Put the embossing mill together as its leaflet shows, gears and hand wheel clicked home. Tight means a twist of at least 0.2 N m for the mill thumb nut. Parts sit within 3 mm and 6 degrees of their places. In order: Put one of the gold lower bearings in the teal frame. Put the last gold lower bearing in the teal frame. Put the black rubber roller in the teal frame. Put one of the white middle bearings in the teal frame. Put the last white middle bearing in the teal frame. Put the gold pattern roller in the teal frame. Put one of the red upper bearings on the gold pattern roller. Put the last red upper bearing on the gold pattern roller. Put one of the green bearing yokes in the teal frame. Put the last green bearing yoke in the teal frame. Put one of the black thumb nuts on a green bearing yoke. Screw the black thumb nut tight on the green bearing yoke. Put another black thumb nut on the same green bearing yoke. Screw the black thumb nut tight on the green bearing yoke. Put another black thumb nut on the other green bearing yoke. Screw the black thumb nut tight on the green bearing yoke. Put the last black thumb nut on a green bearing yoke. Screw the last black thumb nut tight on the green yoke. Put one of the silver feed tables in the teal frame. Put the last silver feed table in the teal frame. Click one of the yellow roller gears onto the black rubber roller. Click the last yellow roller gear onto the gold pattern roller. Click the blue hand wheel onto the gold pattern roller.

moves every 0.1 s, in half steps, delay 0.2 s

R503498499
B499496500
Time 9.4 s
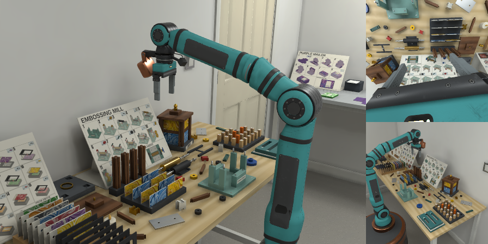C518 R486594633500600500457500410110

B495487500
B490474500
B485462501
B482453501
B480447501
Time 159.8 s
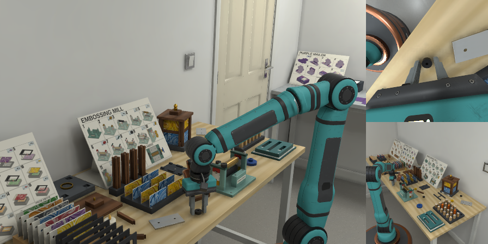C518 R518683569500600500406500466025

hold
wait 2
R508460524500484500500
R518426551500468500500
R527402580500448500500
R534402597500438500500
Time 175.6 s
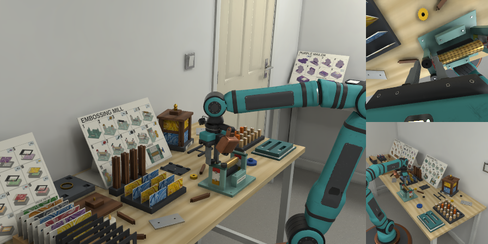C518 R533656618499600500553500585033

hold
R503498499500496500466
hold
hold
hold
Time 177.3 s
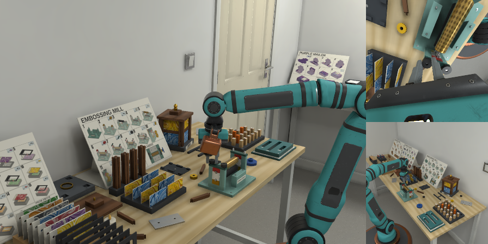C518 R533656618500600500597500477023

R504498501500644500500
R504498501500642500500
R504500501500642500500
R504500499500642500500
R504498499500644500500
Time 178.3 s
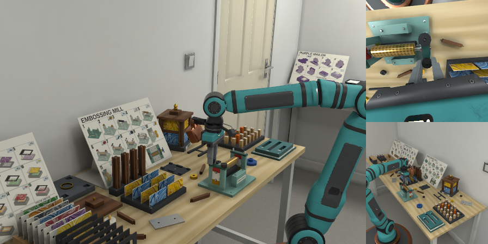C518 R533656618499600500436500423023

R504498499500642500500
R504498499498642499500
R504498499498644499500
R503498499498644499500
R503498499500644500500
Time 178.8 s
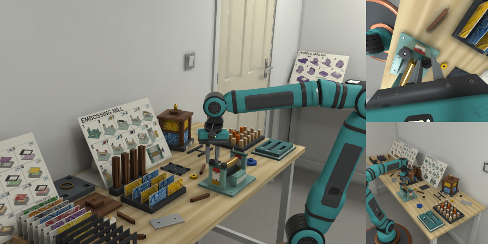C518 R533656618500600500403500525023

R503498499500642500500
R503498499500642500500
R503498499500636500500
R503498499500602500500
R503498499500564500510
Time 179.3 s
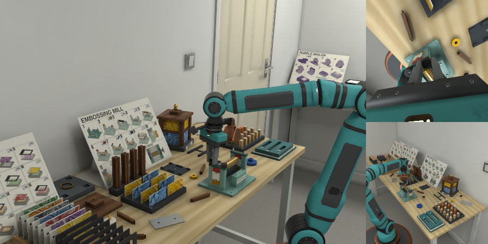C518 R533656618500600501460500592023

hold
hold
hold
hold
hold
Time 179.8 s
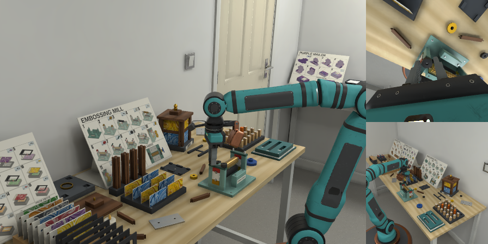C518 R533656618500600500487500599033

R502498501500454500500
R502498501500410500500
R502498501500374500500
R503498499500362500500
R501498498500358500500
R501498498500356500500
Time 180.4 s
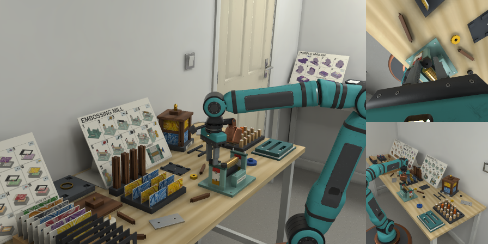C518 R533656618500600500427500568033

R501498498500356500500
R503498499500356500500
R503498499500358500500
R502498501500358500500
R502498501500358500500
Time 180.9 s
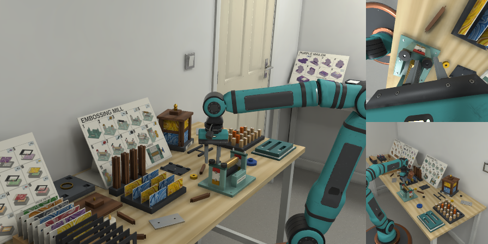C518 R533656618500600500402500482033

R502498501500356500500
R503498499500356500500
R503498499500358500500
R503500499498358499500
R502498501498358499500
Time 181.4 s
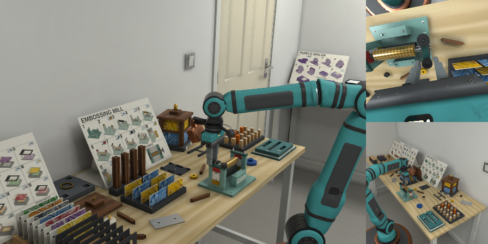C518 R533656618500600501474501403033

R502498501498356499500
R502498501499356502500
R503498499499358502500
R503498499500358500500
R501498498500358500500
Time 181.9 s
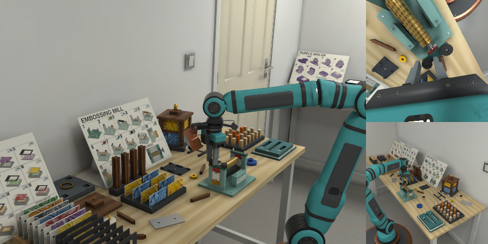C518 R533656618500600500562500421033

R500498500500356500500
R500498500498356499500
R502498501500356500500
R503498499500358500500
R503498499500358500500
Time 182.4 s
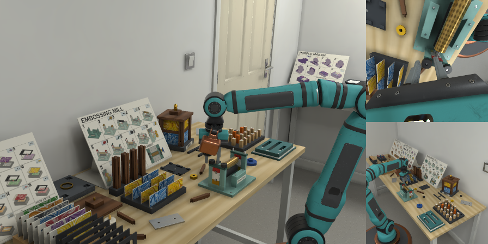C518 R533656618500600500599500513033

R503498499501358498500
R500498500501364498500
R500498500500402500500
R503498499500446500500
R503498499
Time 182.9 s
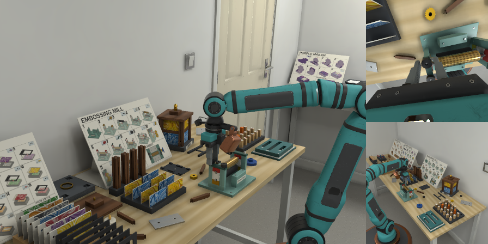C518 R533656618500600500543500590033

R503498499500496500467
hold
hold
hold
hold
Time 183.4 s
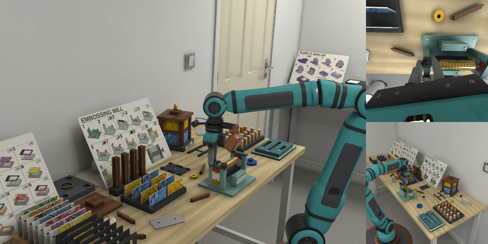C518 R533656618500600500539500592024

hold
R502498501500546500500
R502500501500592500500
R502500501500628500500
R502498501500640500500
R502500501500644500500
R502500501500646500500
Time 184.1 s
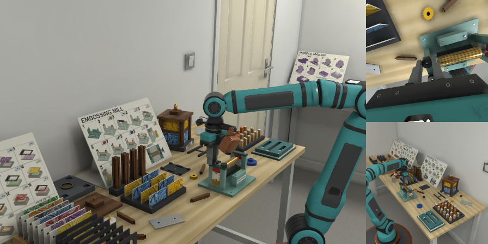C518 R533656618500600500584500554024

R504500501500646500500
R504500501500646500500
R504500501500646500500
R504498501500646500500
R504500501501646498500
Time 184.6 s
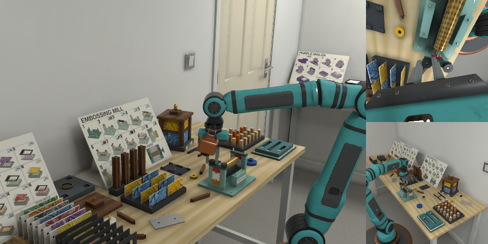C518 R533656617500600500593500464024

R504500501501644498500
R504500501501644498500
R504500501501646498500
R504498499500646500500
R504498499500646500500
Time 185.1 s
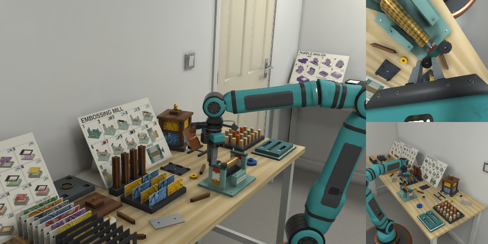C518 R532656618500600500507500400024

R504498499500646500500
R504498499501646498500
R504498499501646498500
R504500499501646498500
R504498499500644500500
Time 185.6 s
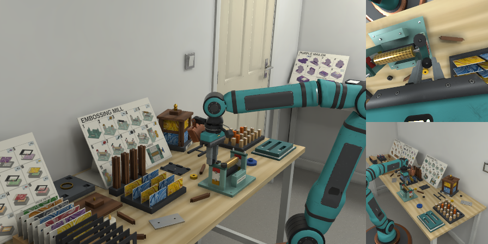C518 R533656618499600500423500436024

R504498499500644500500
R504498499500646500500
R503498499500640500500
R503498499500606500500
R503498499498566499500
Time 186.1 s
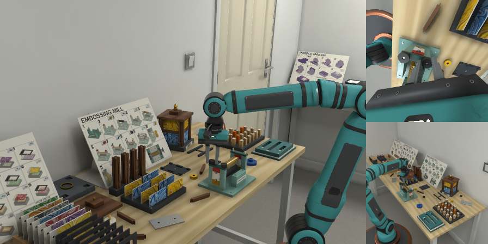C518 R533656618499600500406499533024

hold
hold
hold
hold
R503498499500530500500
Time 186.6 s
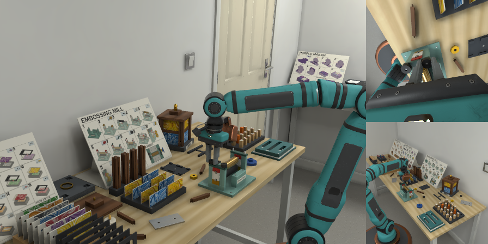C518 R533656618500600500425500566023

R503498499500554500500
R503498499500554500500
hold
hold
hold
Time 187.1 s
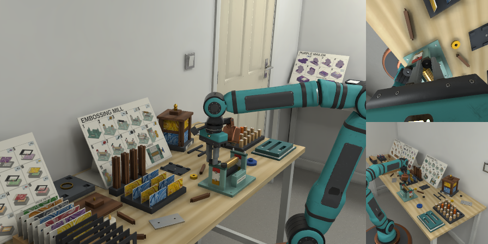C518 R533656618500600500442500581023

hold
hold
R503498499500502500511
hold
hold
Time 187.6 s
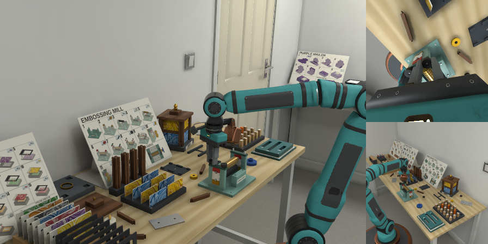C518 R533656618500600500445500583034

hold
R500476513500502500500
R496436537
R489412573500504500500
R485418609500506500500
R480442635
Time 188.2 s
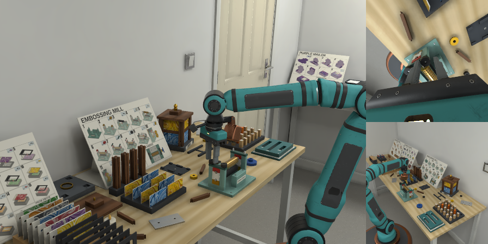C518 R532651621500600500445500584034

R479462651501506498500
R478476658501508498500
R480482660502508501500
R479484662502508501500
R479484662502508501500
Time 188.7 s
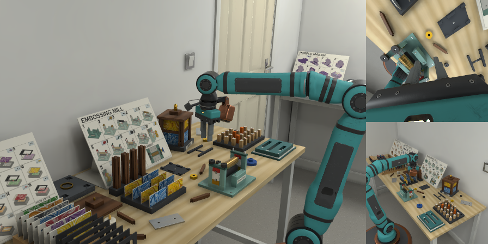C518 R527640652500600499450501586034

R477486662503508499500
R477486662503508499500
R477486662503506499500
R477486662502506501500
R477486662502508501500
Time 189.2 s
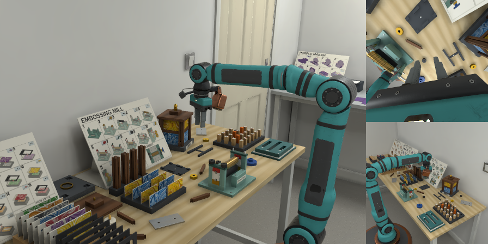C518 R523637682500600499454501589034

R477486662502508501500
R477484662502508501500
R478486660503508499500
R478486660503508499500
R476486659503508499500
